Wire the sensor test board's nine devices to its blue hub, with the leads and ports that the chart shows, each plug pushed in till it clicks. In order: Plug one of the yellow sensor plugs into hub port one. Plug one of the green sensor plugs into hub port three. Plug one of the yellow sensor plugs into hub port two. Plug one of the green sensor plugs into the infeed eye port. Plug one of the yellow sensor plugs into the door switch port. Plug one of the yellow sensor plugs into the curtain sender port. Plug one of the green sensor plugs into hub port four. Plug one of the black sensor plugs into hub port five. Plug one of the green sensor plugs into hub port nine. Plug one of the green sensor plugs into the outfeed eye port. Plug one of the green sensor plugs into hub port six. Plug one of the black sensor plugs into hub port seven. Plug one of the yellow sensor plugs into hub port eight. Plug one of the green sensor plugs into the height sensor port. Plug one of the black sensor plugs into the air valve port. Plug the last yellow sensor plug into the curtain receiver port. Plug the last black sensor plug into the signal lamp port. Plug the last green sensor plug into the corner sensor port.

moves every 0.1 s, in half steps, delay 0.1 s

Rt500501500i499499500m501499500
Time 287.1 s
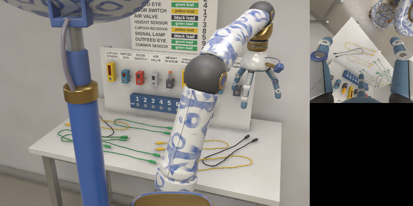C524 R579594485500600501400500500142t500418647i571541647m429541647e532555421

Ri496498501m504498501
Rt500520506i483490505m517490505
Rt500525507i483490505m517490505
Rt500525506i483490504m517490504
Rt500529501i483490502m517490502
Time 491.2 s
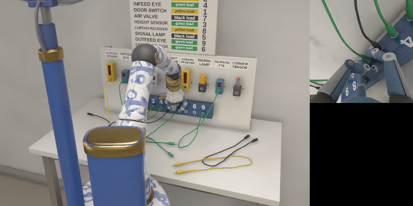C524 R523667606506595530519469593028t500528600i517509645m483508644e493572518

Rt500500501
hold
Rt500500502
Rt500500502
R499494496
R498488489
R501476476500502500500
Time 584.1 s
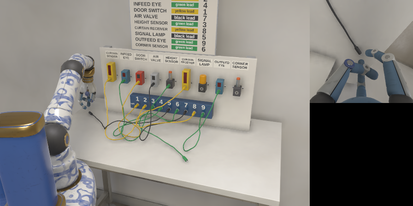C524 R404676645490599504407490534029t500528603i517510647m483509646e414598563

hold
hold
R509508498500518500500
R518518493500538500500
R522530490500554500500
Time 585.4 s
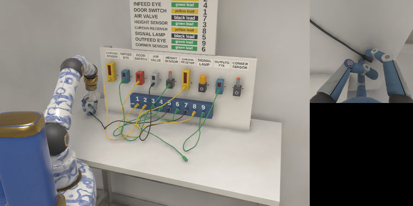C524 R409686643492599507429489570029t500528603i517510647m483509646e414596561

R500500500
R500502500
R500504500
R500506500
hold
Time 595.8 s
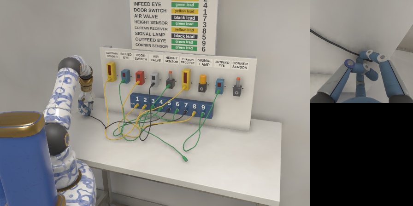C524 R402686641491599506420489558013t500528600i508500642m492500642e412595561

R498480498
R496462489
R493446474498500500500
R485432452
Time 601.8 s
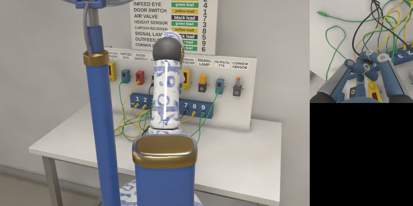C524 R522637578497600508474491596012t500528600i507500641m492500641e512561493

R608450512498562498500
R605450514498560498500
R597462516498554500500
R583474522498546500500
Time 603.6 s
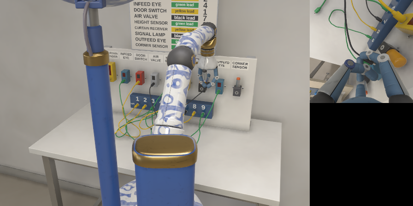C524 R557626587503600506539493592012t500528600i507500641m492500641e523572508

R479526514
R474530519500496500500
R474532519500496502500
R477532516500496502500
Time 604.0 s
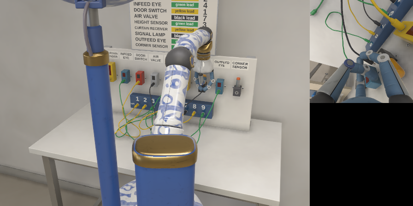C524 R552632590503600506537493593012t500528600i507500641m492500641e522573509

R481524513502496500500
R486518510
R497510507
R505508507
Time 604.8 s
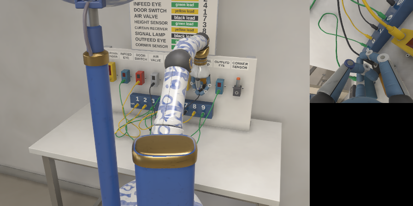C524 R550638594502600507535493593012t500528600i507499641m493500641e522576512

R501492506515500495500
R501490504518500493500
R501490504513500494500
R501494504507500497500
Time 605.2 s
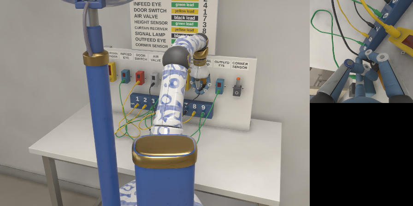C524 R550636594506599516535483592013t500527600i507497640m493497640e520572508

hold
Rt500500499
R503498505502500498500
R503494507513500494500
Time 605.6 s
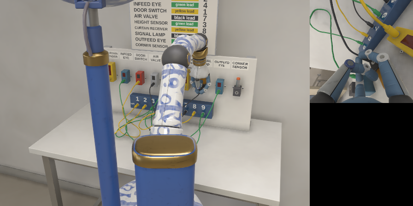C524 R550636595506598518535481592013t500528600i507497640m493497640e519571507

R504488509524500492500t500500501
R504488509520500494500
R506494513
R507498518
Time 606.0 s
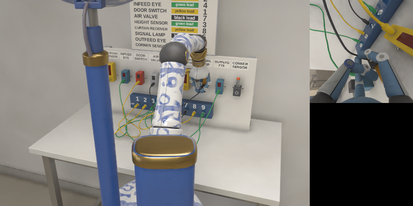C524 R551635595510596528534470589015t500528600i508494639m492494639e517567502

R507498518502500498500
hold
hold
hold
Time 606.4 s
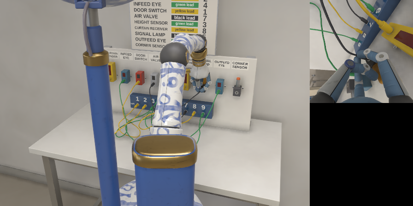C524 R551635597510595528534470589017t500527600i508492639m492493639e518568503

R499498496
R496498487
R496498489
hold
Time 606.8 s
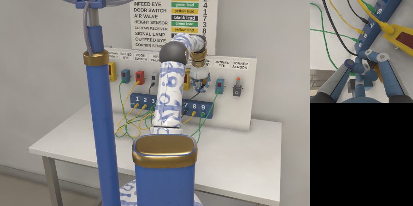C524 R551635596511595529534469589013t500528600i508498641m492498641e517566501

hold
hold
Rt500501502i506504502m493504502
Ri507504500m493504500
Rt500500499m493504499
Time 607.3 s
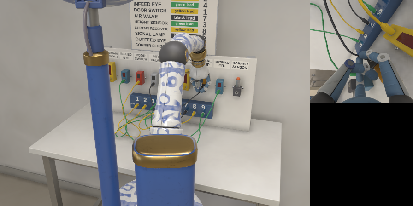C524 R551635596511595529534469589015t500528601i509499641m491499641e517566501

Ri508505501m492506501
Ri507507504m494507504
Ri503506504m498506504
Rm501503503
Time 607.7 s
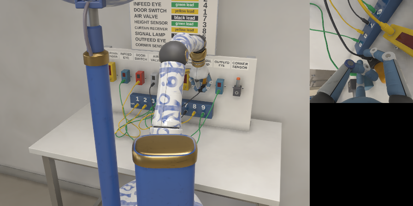C524 R551635596511595529534469589027t500528600i518506643m482506643e517566501

Rt500500501i499502503m501502503
Rm501501502
Rt500500502i499501501
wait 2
R499494494
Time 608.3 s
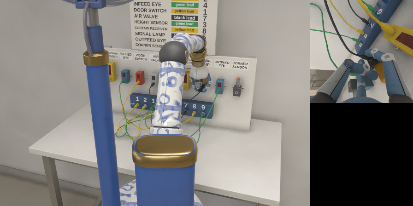C524 R551635596511595529534469589028t500528602i517509647m483509646e517566501

R496486487
R493480474500508500500
R489478461498516502500
R483482442496532501500
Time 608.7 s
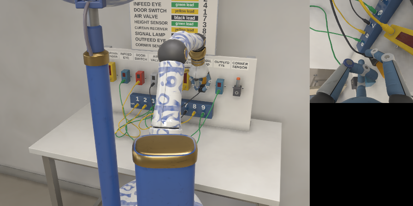C524 R550632592512595529537469588028t500528602i517509646m483509646e516564498

R480492425495546503500t500501500
R476508412493562503500
R475524404493572505500
R475542404493576507500
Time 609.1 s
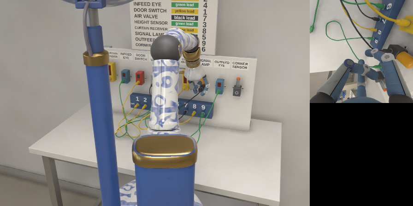C524 R546631578517596522562472574028t500528602i517509646m483509646e511558487

R476554402493578507500
R477566404493578507500
R477574408495578507500
R479582415496578509500
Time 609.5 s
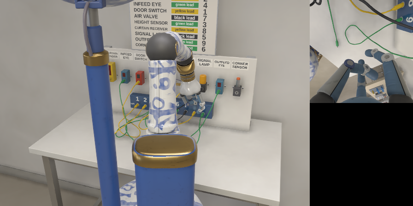C524 R540644555520598506595479524028t500529602i517509646m483509646e508554478

R480586421498576510500
R485588430499576508500
R486586436500576508500
R488578447500570508500
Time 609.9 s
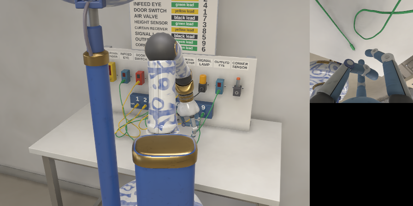C524 R536662539514599496594485470029t500529602i517509646m483509646e507554477

R490566457503558507500
R493546472501542504500
R497528483502528502500
R500514492
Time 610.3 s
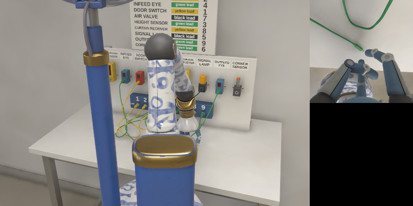C524 R534675531508599493577489437029t500529602i517509646m483509646e506555481

hold
R500498500500500500500
R500498500
hold
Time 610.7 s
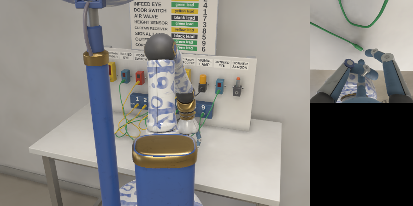C524 R534676531507599493574490434029t500529602i517509646m483509646e506556482

hold
hold
R490510508
R483522517
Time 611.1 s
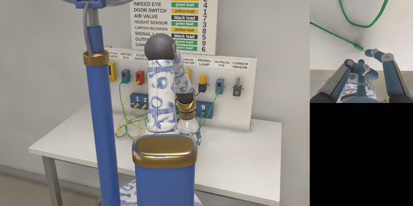C524 R534676531507599493574490434029t500529602i517509646m483509646e506556482

R476534522
R476540522
R483536515
R495526507
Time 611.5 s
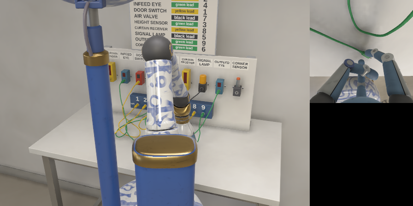C524 R529683535508599493575489434029t500529602i517509646m483509646e504559489

R500512500
hold
hold
hold
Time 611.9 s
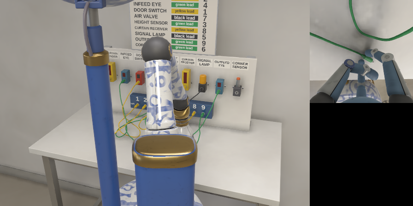C524 R529686535507599493575490434029t500529602i517509646m483509646e503560492

R500500500
R500502500
R500504500
R500506500
hold
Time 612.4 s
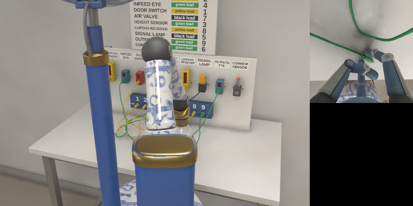C524 R529686535507599493575490434028t500529602i517509646m483509646e503560492

R500504500
R500504500
R500500500
Ri500501501
hold
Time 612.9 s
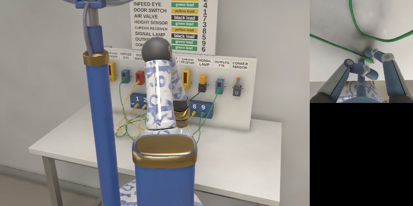C524 R529687535507599493575490434028t500529602i517509646m483509646e503561493

hold
Ri500501501
hold
Ri501501501
R502500498i501502501
R502498498500502498500
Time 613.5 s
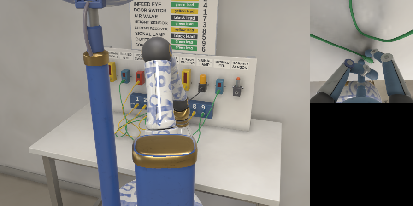C524 R529687535508599493575490434028t500529602i516509647m483509646e503561493

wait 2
Ri500499499
hold
Ri496497499m505497500
Ri485491492m515492492
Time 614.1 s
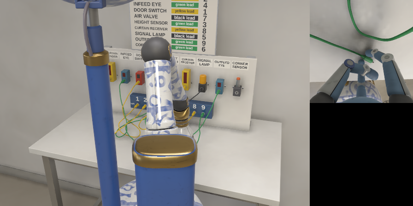C524 R529686535508599493574489433029t500529602i517510647m483509646e503560493

Rm515492492
Ri486491491m514492491
Ri486493490m514493490
Rm515495490
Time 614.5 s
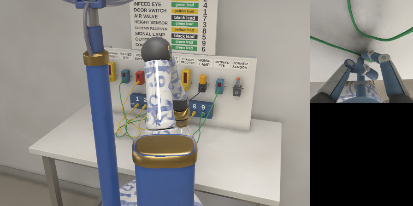C524 R529686535508599493574489433015t500529602i509503643m492502642e503560493

Ri486497491m514498491
Rt500499498m514500492
Ri487499493
hold
hold
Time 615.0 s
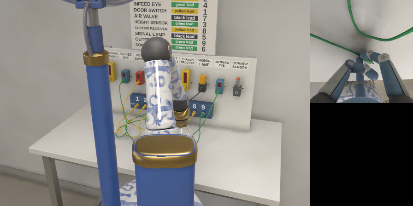C524 R529686535508599493574489433013t500528600i508500641m492499641e503560493

hold
R500492498
R500480500500498500500
R507464503500492500500
R517448507500484502500
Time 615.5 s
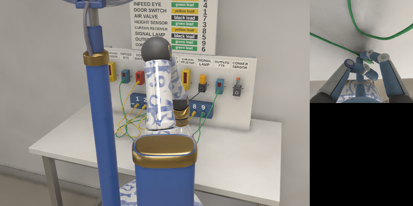C524 R529685535508599493574489434013t500528600i508500641m492499641e503560491

R534436515500470502500
R551428522500456500500
R565426531500444500500
R575426536500434502500
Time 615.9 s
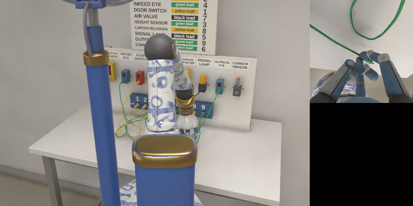C524 R536672538509600496586490451013t500528600i508500641m492499641e507556484

R580428540500430502500
R580430540500428500500
R580432540500428500500
R580432542500430500500
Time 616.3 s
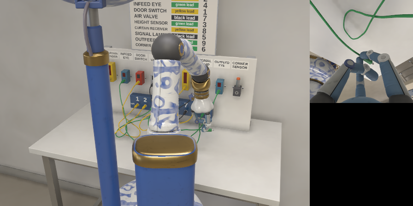C524 R550658545509600500599491491013t500528600i508501641m492499641e512556482

R578434541500430502500
R578436541500428500500
R576438541500428500500
R576438541500430500500
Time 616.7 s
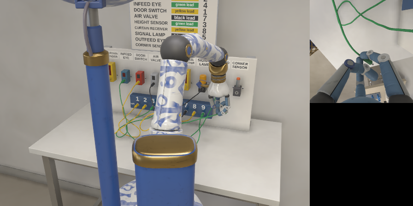C524 R568642554507600504588492547012t500528600i508501641m492499641e519558487

R574438540500430502500
R572442540500430500500
R568454541500436500500
R559466542500444500500
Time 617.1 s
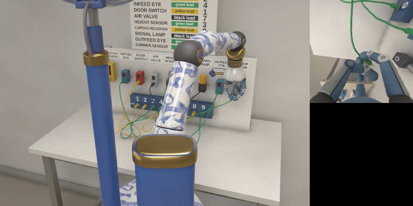C524 R584629562504600506554492584012t500528600i507501641m492499641e530565495

R545484541500458500500
R532498537500472500500
R517508528
R509512518
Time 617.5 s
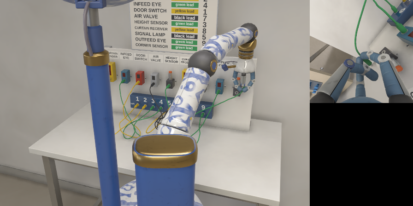C524 R593624569502600507527493596012t500528600i507502641m492499641e542576504

R502508509
hold
hold
hold
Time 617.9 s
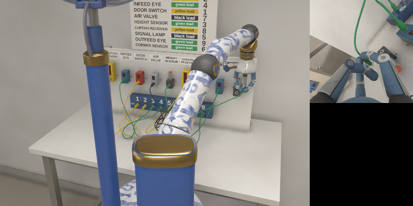C524 R595626572502600507524493597012t500528600i507502641m492499641e544579506

R500498500500498500500
hold
hold
R495508505
R488516510500496500500
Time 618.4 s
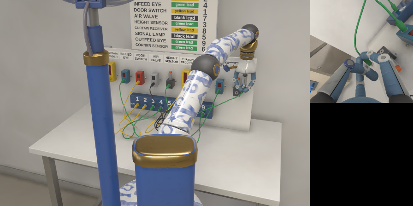C524 R595626572502600507523493597012t500528600i507502641m492499641e544580506

R481524517500494500500
R478530520500492500500
R476532520500492500500
R478528518500492500500
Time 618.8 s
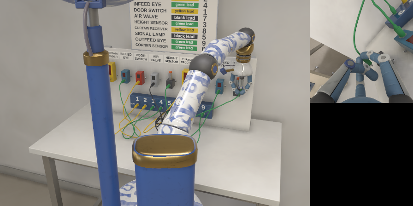C524 R592631575501600507519493598012t500528600i507502641m492499641e542579507

R483522513
R490516510500496500500
R497510507
R503506507
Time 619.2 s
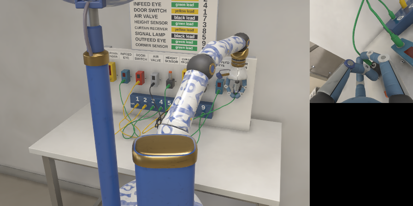C524 R588636579501600506515493599012t500528600i507502641m492499641e540580508

R505504507
R507504507502500500500
R505500507506500499500
R503496507511500498500
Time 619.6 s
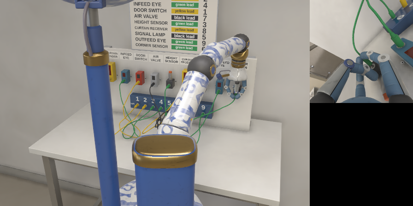C524 R589637580501600507515493599012t500528600i507501641m493498641e541581510

R501492506515500497500
R503492507519500497500
R503492507514500499500
hold
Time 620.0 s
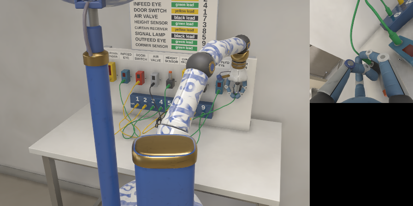C524 R589637581502599516515484598013t500528600i508498640m493495640e539576505

hold
hold
R503496507515500497500
R504492509525500495500
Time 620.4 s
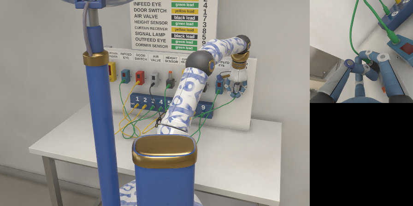C524 R589636581503598519515481597014t500528600i508497640m493495640e539575504

R506490511521500496500
R507494516t500501502
R507498518t500500499
R505498517i486505495
